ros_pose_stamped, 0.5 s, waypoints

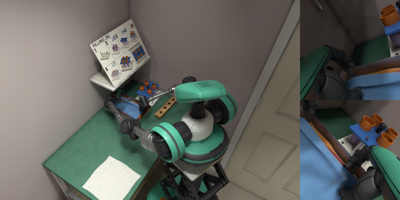R 566 -5 53, 17 5 -98, 71 -70 9, 43, tips 15 18 124, 24 76 125, 6 76 126, -10 40 66, -21 39 59. L 733 58 65, 22 -42 -88, -61 65 -45, 43, tips 15 -18 124, 24 -75 125, 6 -76 125, -10 -40 66, -21 -39 59. Base. Camera -399 658 1273, 56 -44 -70, -61 -80 1
right_pose: {position: {x: 0.5655, y: -0.0050, z: 0.0528}, orientation: {x: 0.917, y: 0.389, z: 0.088, w: 0.012}}
right_gripper: {position: 0.0427}
right_thumb: {thumb_x: 0.0149, thumb_y: 0.0181, thumb_z: 0.1244}
right_index: {index_x: 0.0239, index_y: 0.0757, index_z: 0.1252}
right_middle: {middle_x: 0.0064, middle_y: 0.0758, middle_z: 0.1256}
right_ring: {ring_x: -0.0098, ring_y: 0.0401, ring_z: 0.0661}
right_little: {little_x: -0.0212, little_y: 0.0388, little_z: 0.0592}
left_pose: {position: {x: 0.7331, y: 0.0585, z: 0.0648}, orientation: {x: -0.344, y: 0.907, z: -0.240, w: 0.028}}
left_gripper: {position: 0.0428}
left_thumb: {thumb_x: 0.0151, thumb_y: -0.0178, thumb_z: 0.1245}
left_index: {index_x: 0.0239, index_y: -0.0753, index_z: 0.1253}
left_middle: {middle_x: 0.0062, middle_y: -0.0759, middle_z: 0.1251}
left_ring: {ring_x: -0.0100, ring_y: -0.0402, ring_z: 0.0662}
left_little: {little_x: -0.0214, little_y: -0.0393, little_z: 0.0594}
base: {forward: 0.0000, left: 0.0000, turn_left: 0.000}

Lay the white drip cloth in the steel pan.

right_pose: {position: {x: 0.5654, y: -0.0060, z: 0.0422}, orientation: {x: 0.917, y: 0.389, z: 0.088, w: 0.012}}
right_gripper: {position: 0.0430}
right_thumb: {thumb_x: 0.0151, thumb_y: 0.0178, thumb_z: 0.1244}
right_index: {index_x: 0.0238, index_y: 0.0758, index_z: 0.1252}
right_ring: {ring_x: -0.0099, ring_y: 0.0402, ring_z: 0.0663}
right_little: {little_x: -0.0209, little_y: 0.0388, little_z: 0.0592}
left_pose: {position: {x: 0.7334, y: 0.0582, z: 0.0553}, orientation: {x: -0.345, y: 0.907, z: -0.239, w: 0.028}}
left_gripper: {position: 0.0425}
left_thumb: {thumb_x: 0.0152, thumb_y: -0.0176, thumb_z: 0.1245}
left_index: {index_x: 0.0238, index_y: -0.0754, index_z: 0.1252}
left_middle: {middle_x: 0.0062, middle_y: -0.0759, middle_z: 0.1250}
left_ring: {ring_x: -0.0101, ring_y: -0.0402, ring_z: 0.0663}
left_little: {little_x: -0.0209, little_y: -0.0394, little_z: 0.0594}
